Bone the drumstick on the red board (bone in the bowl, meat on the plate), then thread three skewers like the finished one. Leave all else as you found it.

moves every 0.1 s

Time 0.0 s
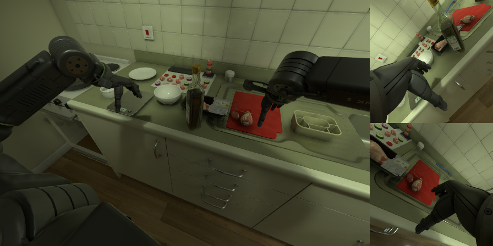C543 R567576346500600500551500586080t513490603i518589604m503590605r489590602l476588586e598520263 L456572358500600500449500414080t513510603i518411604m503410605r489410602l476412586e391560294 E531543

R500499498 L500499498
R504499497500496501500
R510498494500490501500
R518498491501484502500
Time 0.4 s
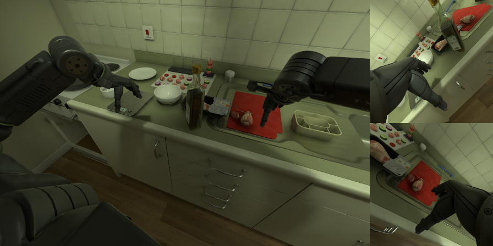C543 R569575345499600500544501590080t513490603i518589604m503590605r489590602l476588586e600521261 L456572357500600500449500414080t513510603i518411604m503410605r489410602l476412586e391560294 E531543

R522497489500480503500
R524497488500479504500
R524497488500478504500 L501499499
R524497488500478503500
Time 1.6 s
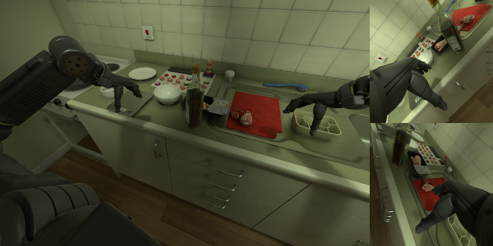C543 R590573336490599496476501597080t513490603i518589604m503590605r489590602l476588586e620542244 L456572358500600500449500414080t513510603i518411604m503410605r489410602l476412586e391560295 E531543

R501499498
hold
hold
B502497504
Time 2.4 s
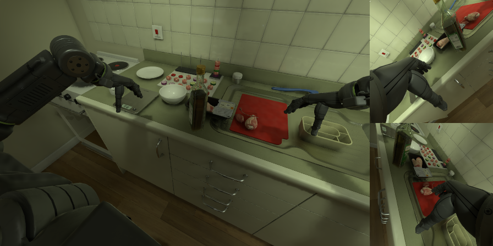C543 R591573336490599496476501597080t513490603i518589604m503590605r489590602l476588586e620543242 L457572358500600500449500414080t513510603i518411604m503410605r489410602l476412586e391559297 E531543

B532459561
B536455568
B540452574
B542449577
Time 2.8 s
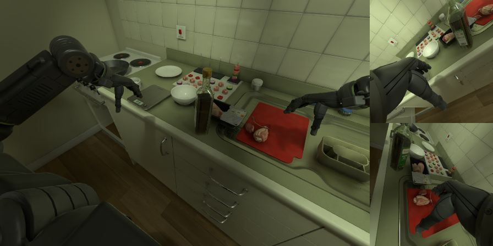C543 R590573336490599496476501597080t513490603i518589604m503590605r489590602l476588586e617543241 L456572358500600500449500414080t513510603i518411604m503410605r489410602l476412586e390560298 E531543

B542449577
B540450575
B538453571
B534458565
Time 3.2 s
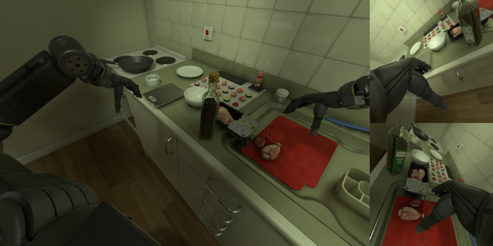C543 R590573336490599496476501597080t513490603i518589604m503590605r489590602l476588586e617543241 L455572358500600500449500414080t513510603i518411604m503410605r489410602l476412586e389560297 E531543

B529464556
B523470545
B517477532
B510486519
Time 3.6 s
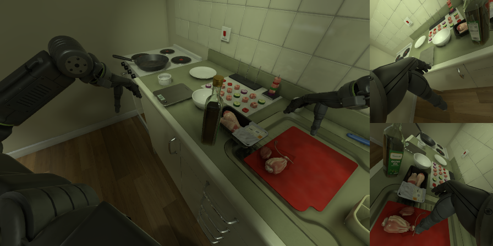C543 R589573335490599496476501597080t513490603i518589604m503590605r489590602l476588586e618542243 L455572357500600500449500414080t513510603i518411604m503410605r489410602l476412586e389560295 E531543

hold
hold
hold
hold
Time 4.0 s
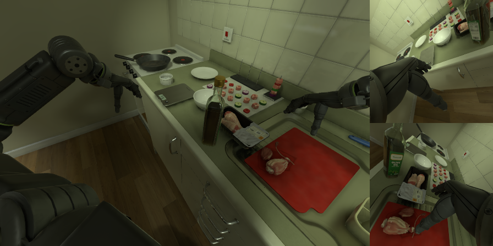C543 R590573336490599496476501597080t513490603i518589604m503590605r489590602l476588586e621542244 L456572358500600500449500414080t513510603i518411604m503410605r489410602l476412586e391560295 E531543

hold
hold
hold
hold
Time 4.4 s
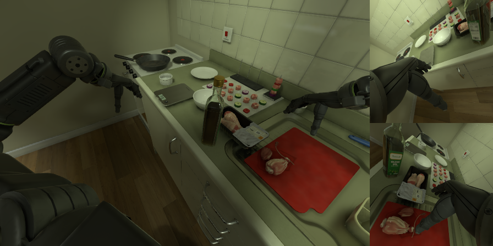C543 R590573336490599496476501597080t513490603i518589604m503590605r489590602l476588586e620543244 L456572358500600500449500414080t513510603i518411604m503410605r489410602l476412586e391560295 E531543

hold
hold
hold
hold
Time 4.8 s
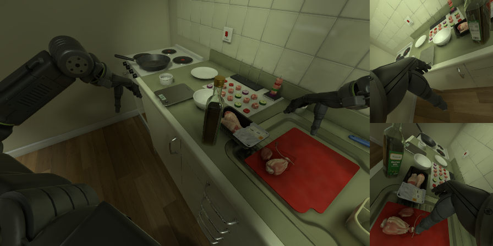C543 R590573336490599496476501597080t513490603i518589604m503590605r489590602l476588586e620543244 L456572358500600500449500414080t513510603i518411604m503410605r489410602l476412586e391560295 E531543

E488500
E461501
E429502
E405503
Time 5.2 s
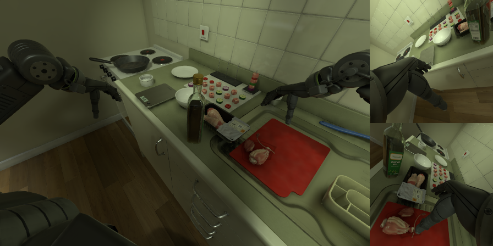C543 R570573349491599495459501591080t513490603i518589604m503590605r489590602l476588586e617542265 L434572347500600500466500406080t513510603i518411604m503410605r489410602l476412586e382560274 E520544

E401503
E420502
E451501
hold
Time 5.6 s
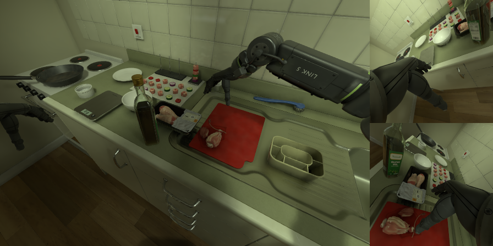C544 R530573365493599492432501574080t513490603i518589604m503590605r489590602l476588586e601542299 L402572319500600500497500400080t513510603i518411604m503410605r489410602l476412586e375559233 E502544

hold
hold
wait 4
R498499497499501502500
R493499495495503507500
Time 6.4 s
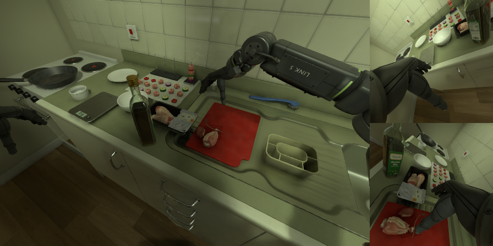C544 R528573365493599492431501573080t513490603i518589604m503590605r489590602l476588586e600542300 L401572318500600500499500400080t513510603i518411604m503410605r489410602l476412586e375559231 E501544

R487498492491505513500
R480496489485508519500e499505501
R474492486480511525500e499508502
R469486485473515530500e499510502
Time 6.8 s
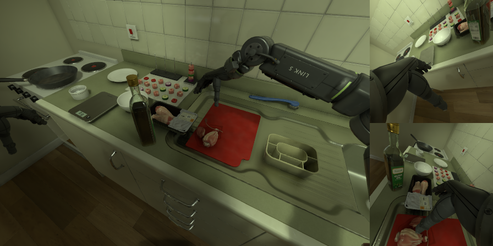C544 R522572362476595481436500577080t513490603i518589604m503590605r489590602l476588586e600544301 L401571318500600500499500400080t513510603i518411604m503410605r489410602l476412586e375559231 E501544

R466480485466517535500e499514502
R466473487459520540500e498514502
R468466491451522544500e499516501 Le500501503
R474458499443523547500e500519501
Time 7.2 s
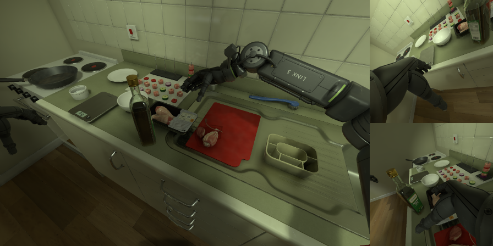C544 R508564357435562456452511587080t513490603i518589604m503590605r489590602l476588586e599549301 L401572318500600500499500400080t513510603i518411604m503410605r489410602l476412586e375560231 E501544

R483453509434524549500e499520501 Le500496501
R494453520427523551500e499521501
R506457531421520552500e499521500
R515464538418517551500e500518499
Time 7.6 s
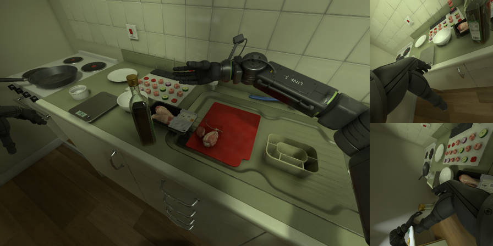C544 R502542362411466469455558568080t513490603i518589604m503590605r489590602l476588586e599555301 L401571318500600500499500400080t513510603i518411604m503410605r489410602l476412586e375559231 E501544

R520473540418512548500e500511499
R520481537421507545500e501502499
R519490533424504542500e502495499
R517501530425502540500e502489500
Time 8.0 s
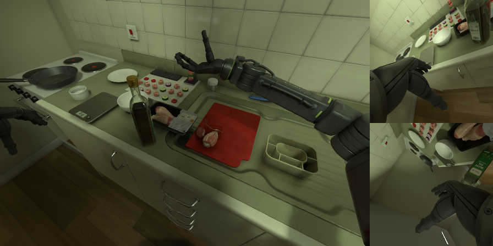C544 R509534378444426537423563510080t513490603i518589604m503590605r489590602l476588586e600557301 L401572318500600500499500400080t513510603i518411604m503410605r489410602l476412586e375559231 E501544

R515513526424501539500e503488499
R512524521423501539500e503488499
R509532514423500538500e503489499
R505539505424500536500e502488498 Le500496500
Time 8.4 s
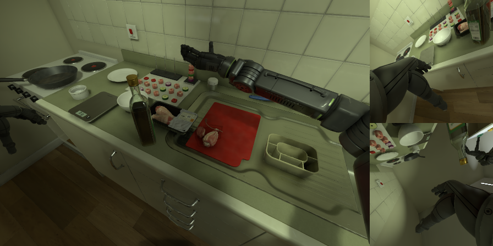C544 R514542389471470591404510473080t513490603i518589604m503590605r489590602l476588586e601553300 L401571318500600500499500400080t513510603i518411604m503410605r489410602l476412586e375559231 E501544

R504545498424501534500e503488499
R507554492422506530500e503490498 Le499499501
R516563490421511522500e502495498
R525566487427513511500e503499497
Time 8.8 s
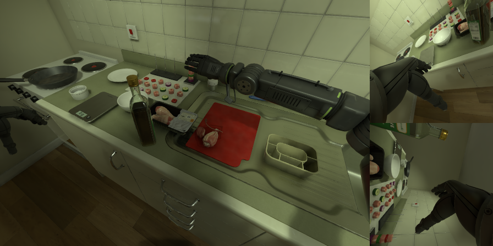C544 R517563388475548584410457498080t513490603i518589604m503590605r489590602l476588586e602550300 L401572318500600500499500400080t513510603i518411604m503410605r489410602l476412586e375559231 E501544

R532562483437513503500e502504499
R535553480447513498500e502508499
R534544476454511496500e502508499
R531535474459510495500e501508498
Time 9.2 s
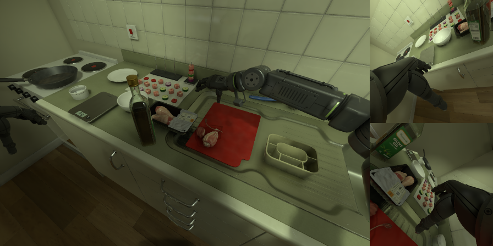C544 R529585380484591537413469539080t513490603i518589604m503590605r489590602l476588586e603552299 L401571318500600500499500400080t513510603i518411604m503410605r489410602l476412586e375559231 E501544

R527527474464508495500e499506501
R523520476470507496500e499505501
R519515479476506497500e500504500
R514510482481504497500e500504499
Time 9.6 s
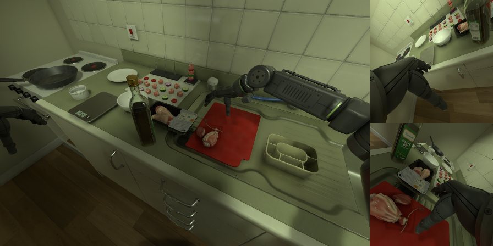C544 R537593371490600501417491555080t513490603i518589604m503590605r489590602l476588586e604554298 L401572318500600500499500400080t513510603i518411604m503410605r489410602l476412586e375559231 E501544

R510506487487503498500
R506503492
R503501496497501499500
hold
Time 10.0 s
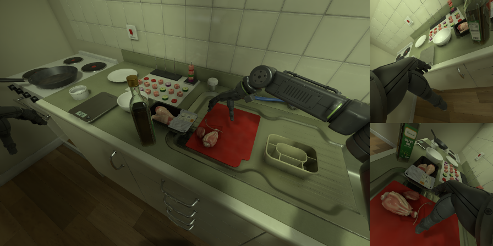C544 R540595367492599489418500558080t513490603i518589604m503590605r489590602l476588586e604555298 L401572318500600500499500400080t513510603i518411604m503410605r489410602l476412586e375559231 E501544

hold
hold
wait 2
R501498498
hold
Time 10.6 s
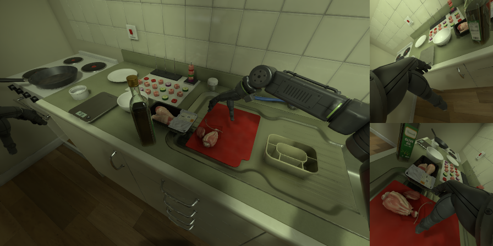C544 R540595367492599489418500558080t513490603i518589604m503590605r489590602l476588586e604554298 L401572318500600500499500400080t513510603i518411604m503410605r489410602l476412586e375559231 E501544

hold
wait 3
L502499499500500499500
L503499499501499498500e500504501
L504498499501499497500e500506502
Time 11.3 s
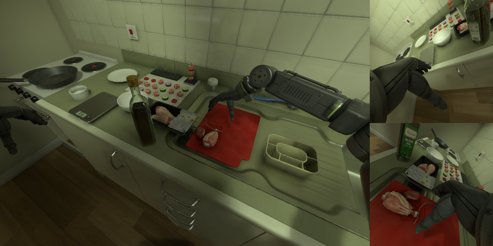C544 R540595367492599489418500558080t513490603i518589604m503590605r489590602l476588586e604554298 L401572318501600500499500400080t513510603i518411604m503410605r489410602l476412586e375559231 E501544

L505498500502499496500e501507504
L507498500502499494500e501507504
L509498501502498492500e501508504
L512497501502498491500e501509506
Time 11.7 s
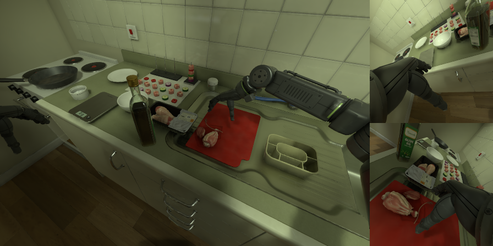C544 R540595367492599489418500558080t513490603i518589604m503590605r489590602l476588586e604554298 L403571318508600502501502400080t513510603i518411604m503410605r489410602l476412586e376562231 E501544

L514496502503498490500e501510505
L516495503503498489500e501512506
L518494504503499487500e502513509
L521492505503499486500e502515512
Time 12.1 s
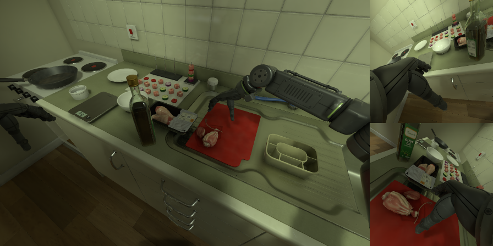C544 R540595367492599489418500558080t513490603i518589604m503590605r489590602l476588586e604554298 L409570320520598506503505400080t513510603i518411604m503410605r489410602l476412586e376566234 E501544

L525491506503500485500e503515516
L528489507503501484500e503515518
L532486507503502484500e503514519
L535484507503503483500e504514522
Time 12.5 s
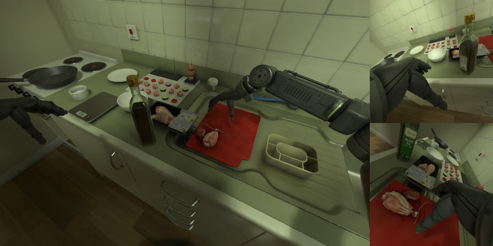C544 R540595367492599489418500558080t513490603i518589604m503590605r489590602l476588586e604554298 L418566323538592509504508400080t513510603i518411604m503410605r489410602l476412586e377572239 E501544

L538481506503504483500e506512528
L541478505502506484500e506511531
L544475504502507485500e506506533
L547472502501508486500e507502537
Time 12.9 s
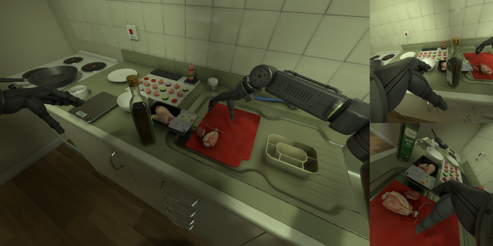C544 R540595367492599489418500558080t513490603i518589604m503590605r489590602l476588586e604554298 L433559325556583508499510400080t513510603i518411604m503410605r489410602l476412586e379575249 E501544

L548470500501509487500e507498537
L550468496501510488500e508494538
L551468493500511490500e509488539
L551467489500511492500e510483539
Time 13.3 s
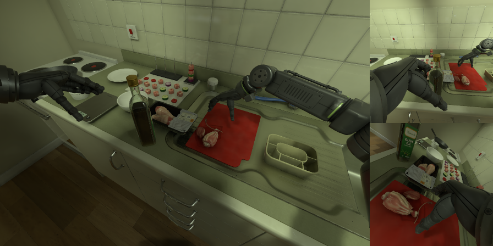C544 R540595367492599489418500558080t513490603i518589604m503590605r489590602l476588586e604554298 L450548324567574501489511401080t513510603i518411604m503410605r489410602l476412586e381573262 E501544

L551468486499511495500e510477538
L549469483499510497500e510472535
L547472480499509499500e511467532
L544474478498508501500e510464528
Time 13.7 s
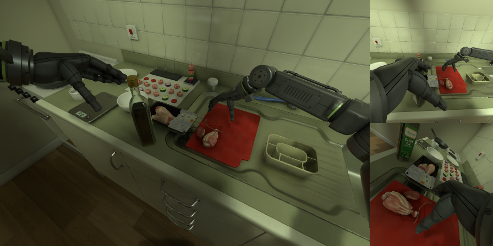C544 R540595367492599489418500558080t513490603i518589604m503590605r489590602l476588586e604554298 L467538319569571491478510403080t513510603i518411604m503410605r489410602l476412586e385564275 E501544

L541477477498507503500e510459524
Re499501500 L538481476498505505500e510456518
L534484476498503506500e508455512
L529487477499501507500e509454507
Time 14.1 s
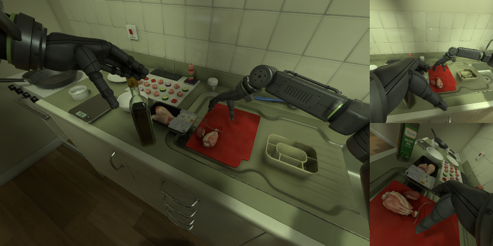C544 R540595367492599489418500558080t513490603i518589604m503590605r489590602l476588586e604555298 L479532312565574485471507404080t513510603i518411604m503410605r489410602l476412586e388548282 E501544

L524490479499499508500e508455502
L520492481499497508500e508455497
L517494483499496508500e507456493
L513496485499495508500e507459490
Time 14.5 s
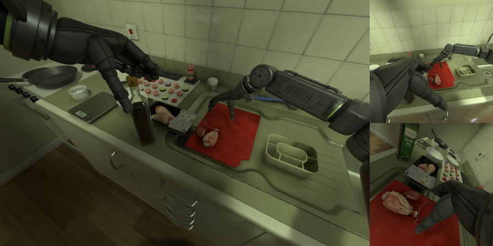C544 R540595367492599489418500558080t513490603i518589604m503590605r489590602l476588586e604555298 L488529305557581485473501404080t513510603i518411604m503410605r489410602l476412586e391532282 E501544

L509497487500493507500e506462487
L506498490500492506500e506465484
L504498492501492506500e505468483
L501497493501492505500e505472482
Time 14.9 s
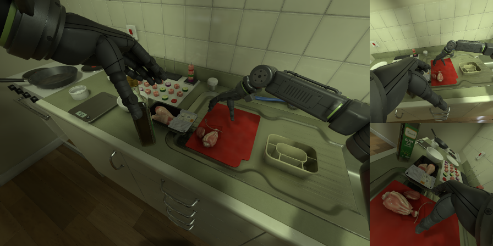C544 R540595367492599489418500558080t513490603i518589604m503590605r489590602l476588586e604555298 L491528302552585490481499402080t513510603i518411604m503410605r489410602l476412586e393519276 E501544

L500497494501492504500e505476483
L499498495500492504500e504479483
L498498497500492503500e504482485
L498498498501493502500
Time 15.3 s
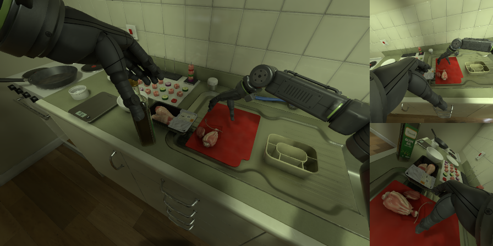C544 R540595367492599489418500558080t513490603i518589604m503590605r489590602l476588586e604555298 L491528301549587494490499401080t513510603i518411604m503410605r489410602l476412586e395511270 E501544

L498498498501495502500e502489489
L498498498501496501500
hold
L499499498
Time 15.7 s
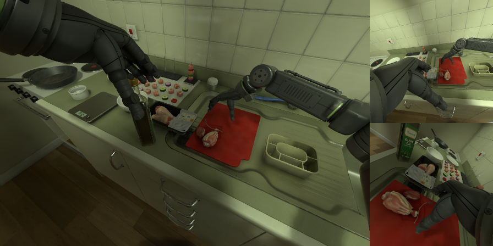C544 R540595367492599489418500558080t513490603i518589604m503590605r489590602l476588586e604555298 L490527301547588498497500400080t513510603i518411604m503410605r489410602l476412586e395508267 E501544

L499500498500499501500
hold
hold
hold
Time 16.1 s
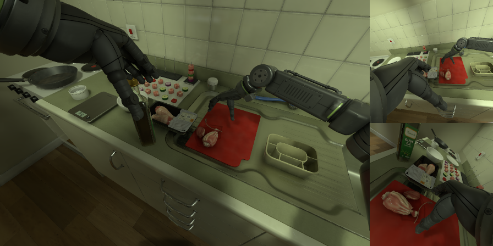C544 R540595367492599489418500558080t513490603i518589604m503590605r489590602l476588586e604555298 L489527300547588499498500400080t513510603i518411604m503410605r489410602l476412586e395508267 E501544

L500499499
hold
Rr500499500
Ri501500500m501500500r500483501l501493503
Ri502500500r501456489l503469505
Rm502500500r502447464l506449489
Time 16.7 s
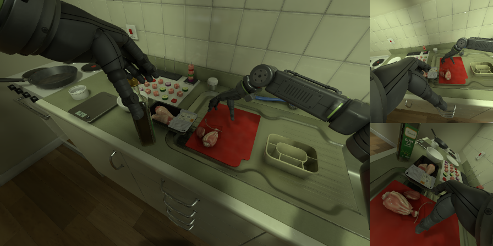C544 R540595367492599489418500558080t513490603i519589604m504590605r490558598l478568591e604555298 L489527301547588499497500400080t513510603i518411604m503410605r489410602l476412586e395508267 E501544

Rr502464455l505454464
Rr501487466l505477461
hold
Rr500500496l500500494
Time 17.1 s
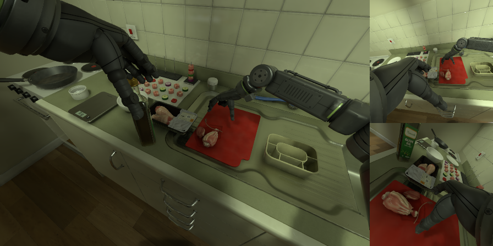C544 R540595367492599489418500558080t513489603i520589604m505590605r491533557l482532552e604555298 L489527301547588499497500400080t513510603i518411604m503410605r489410602l476412586e395508267 E501544

R500500499t500502501i500495501m500497500r500500498l500500497 L501502500t500498501i500502501m500503500r500503500l500502501
R500502499t500508501i500489501m500492500 L504512506t500495501i500503501m500502500r500504500e501500504
R500505499t500511501i500486501m500488500l500501498 L508526513t500480504i500510503m500505501l500502501e503502510
R500509499500500501500t500512501i500488500m500488500 L512539521t500497501i500502500m500501500e506504517
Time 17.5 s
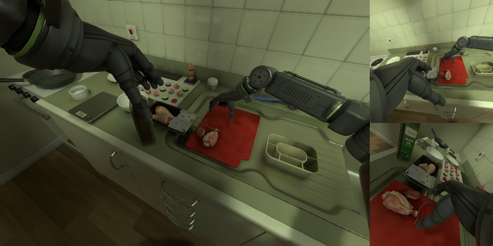C544 R540596367492599489418500558067t513498605i520576606m505580605r491533555l482533550e604555298 L491532304547588499497500400071t513500606i518417606m503414606r490414602l476414587e396508268 E501544

R501511499t500512500i500489500m500488500 L515547526t500503500m500501500
R501511499t500512500i500491500m500488500 L516551528
R501510499t500510500i500496500m500495500 L516552528t500505499
R500510498t500504500i500497500m500495500 L516552528501500499500
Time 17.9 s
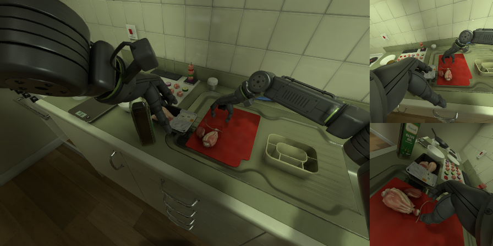C544 R540599367491599489418500558044t513510605i520567606m505568605r491533555l482533550e604557297 L496548312546589498497499400077t513506604i518418606m503414605r490414602l476414587e400511277 E501544

R499509498t500502500i500498500 L516552528e517514533
R499509498t501514498i500491499m500492498r500501498l500500499 L516552528e519515533
R500508499t500503500i500498500m500498500r500501500l501500500 L515553529e520518533
R500509499t500498500i500502500m500501500l500500501 L515553529
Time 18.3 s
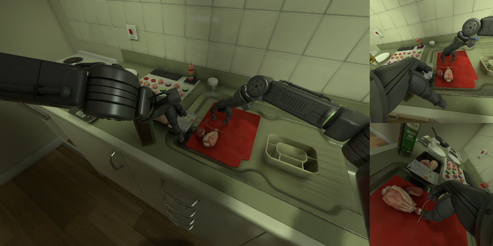C544 R540603367491599489418500558032t513518604i520562605m505563605r492534555l482533550e604559297 L502568324547588498497500400078t513507604i518418606m503414605r490414602l476415587e406516289 E501544

R500509499r500500501l500500501 L516551529
R499509499 L516548529
R500508499 L515543528
R500508498e498501502 L514537527e520523522
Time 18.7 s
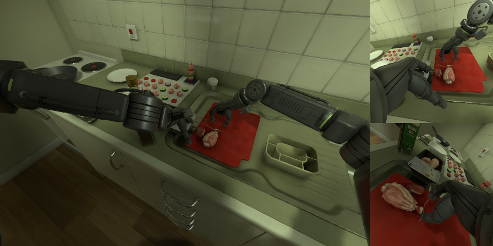C544 R540607367491599489418499558040t513513605i520566605m505566605r492534555l482533550e603560297 L508585334547588498497500400078t513507604i518418606m503414605r490414602l476415587e413525299 E501544

R500508498 L513532525e521520519
R500507498 L512526523
R499506499 L511520520
R499504499 L507512514
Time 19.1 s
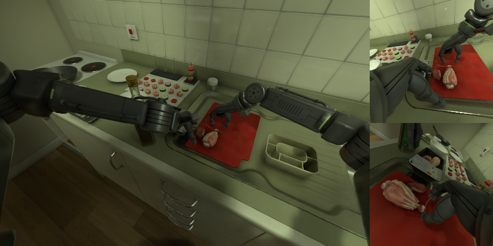C544 R540610367491599489418499558040t513513605i520566605m505566605r492534555l482533550e603561297 L512594342547588498497500400078t513507604i518418606m503414605r490414602l476415587e419531305 E501544

hold
L500501501
hold
hold
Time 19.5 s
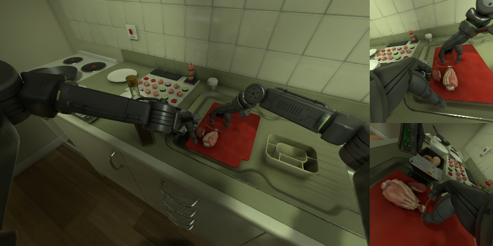C544 R540610367491599489418499558040t513513605i520566605m505566605r492534555l482533550e603561297 L513595343547588499497500400078t513507604i518418606m503414605r489414602l476415587e421533306 E501544

hold
hold
L499499499
R499499499 L499498498
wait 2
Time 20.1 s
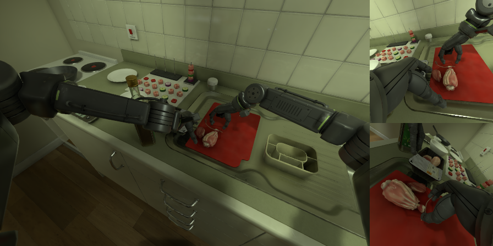C544 R540610367491599489418499558040t513513605i520566605m505566605r492534555l482533550e603561297 L513595343547588499497500400078t513507604i518418606m503414605r490414602l476415587e420533306 E501544

hold
R496509495500497500500t500504500i500497500m500498500
R494518492500495500500t500506500i500495500m500495500
R493523491500495500500i500495500
R495520493500496500500t500505500i500495500m500495500
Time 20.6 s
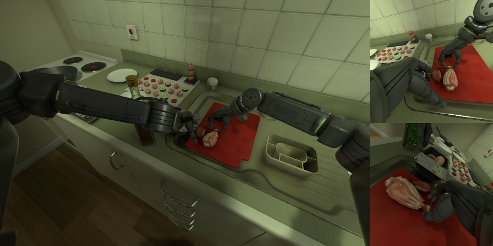C544 R538615365492599488416500554031t513518605i520561605m505562605r492534555l482533550e603563297 L512595343547588499497500400078t513507604i518418606m503414605r489414602l476415587e420533306 E501544

R497513496t500504500i500495500m500495500
R499507498t500504500i500495500
Rt500504500i500495500m500495500
Rt499504500i500495500m500495500
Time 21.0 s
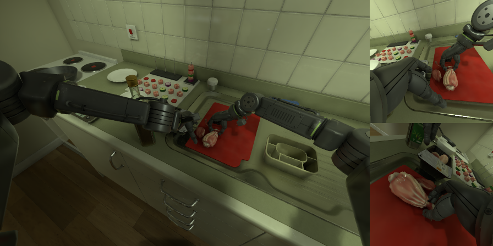C544 R538619364492599488415499552021t513522605i520555605m505557605r492534555l482533550e602565297 L513595343547588499497500400078t513507604i518418606m503414605r489414602l476415587e420533306 E501544

Rt499504500i500495500
Rt500504500i500494500m500496500
Rt500505500i500494500m500496501
Rt500501500i500493500m500496501
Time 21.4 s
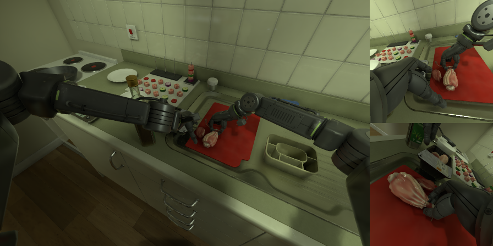C544 R538619364492599488415499552013t513525605i520550606m505552605r492534555l482533550e602565297 L513595343547588499497500400078t513507604i518418606m503414605r489414602l476415587e420533306 E501544

Ri500493499m500501500
Ri500492499m500501500
Rt500501499i500492498
Ri499492498m500501500
